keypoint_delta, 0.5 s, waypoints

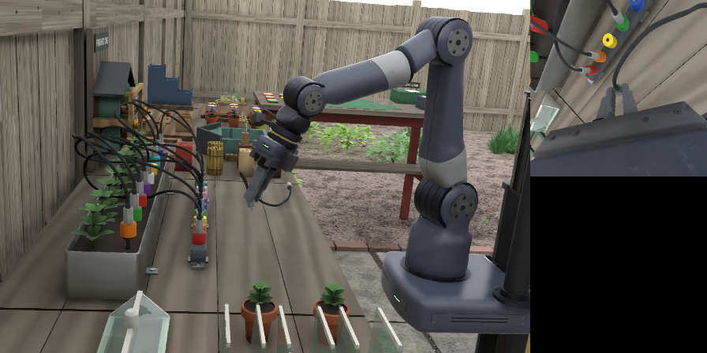R 0 348 1143, -40 91 -7, 43 26 86, 15. Base. Camera 472, 2 26 97, 100 -7 0

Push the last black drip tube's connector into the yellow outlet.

R466510515451471537426455516 B500500500
